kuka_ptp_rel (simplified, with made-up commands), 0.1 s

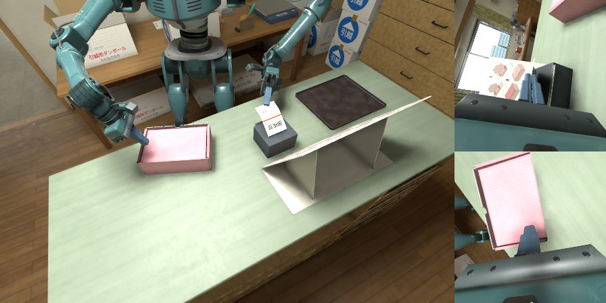R joints 75 21 -75 60 -88 79 -59, 580 -73 150, -3 38 -93, 100 9 0, 0. L joints 44 87 -103 129 -64 -54 50, 392 325 138, 97 -14 -21, -23 -12 -97, 0. Torso joints 441. Base. Camera 1029 248 695, -60 -8 -80, -5 100 -6

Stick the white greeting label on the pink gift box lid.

R: PTP_REL {A1 0.01, A2 -0.04, A3 -0.01, A4 -0.05, A5 0.00, A6 0.01, A7 0.00}
L: PTP_REL {A1 0.98, A2 -1.46, A3 1.43, A4 1.39, A5 3.87, A6 1.10, A7 -3.97}
L: GRIP(0.0)
